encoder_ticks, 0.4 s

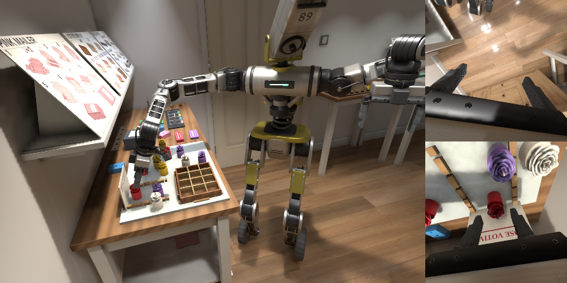R joints 88 56 -102 77 67 -72 82, 554 -444 94, 25 -33 -91, 81 59 0, 54. L joints -15 111 35 118 -63 97 -141, 329 331 303, 0 0 -100, 0 100 0, 110. Torso joints 405. Base. Camera 1065 116 597, -81 -37 -46, -38 92 -7
3053,2682,888,2922,2815,1234,2976,54,1881,3314,2450,3388,1336,3147,440,110,405,0,0,2048

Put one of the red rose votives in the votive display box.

3015,2655,876,2854,2819,1291,2957,54,1882,3315,2451,3386,1337,3149,439,110,404,0,0,2048
